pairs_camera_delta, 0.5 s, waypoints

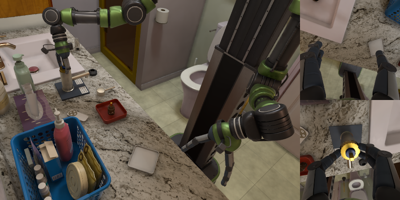R -415 -157 1038, -19 65 73, -54 -69 47, 37, tips 0 -28 144, 12 26 146, -12 26 146. L 168 195 656, -39 80 45, -77 -55 33, 126, tips 0 75 145, 12 -74 147, -12 -74 147. Base. Camera 776, 13 -73 -67

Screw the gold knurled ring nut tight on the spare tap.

R: position x=-1 y=+0 z=-2 rotation rx=-4.6 ry=+25.0 rz=+22.9 grip=-15 thumb thumb_x=+0 thumb_y=+32 thumb_z=-14 index index_x=+0 index_y=-25 index_z=-9 middle middle_x=+0 middle_y=-26 middle_z=-9 | L: position x=+0 y=+0 z=+0 | base forward=+0 left=+0 turn_left=+0.0
